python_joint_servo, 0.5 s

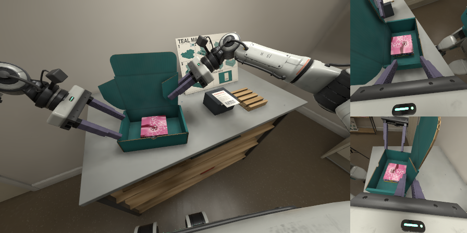R joints 89 41 -83 79 -51 66 -58, 544 -67 137, 1 76 -64, 100 -1 -1, 18. L joints 95 60 -93 104 -55 64 -54, 448 138 95, 0 -66 -76, -100 0 0, 80. Torso joints 249. Base. Head -10 46. Camera 148 -14 419, 69 -12 -72, -17 -98 0
right.servo_j([1.555, 0.724, -1.449, 1.385, -0.887, 1.158, -1.012])
right.gripper.move(0.018)
left.servo_j([1.651, 1.053, -1.621, 1.819, -0.968, 1.111, -0.936])
left.gripper.move(0.080)
torso.move(0.249)
base.move(0.000, 0.000, 0.000)
head.move(-0.175, 0.801)

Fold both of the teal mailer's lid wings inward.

right.servo_j([1.555, 0.726, -1.450, 1.389, -0.891, 1.150, -1.004])
right.gripper.move(0.000)
left.servo_j([1.642, 1.047, -1.633, 1.820, -0.990, 1.102, -0.938])
head.move(-0.172, 0.801)
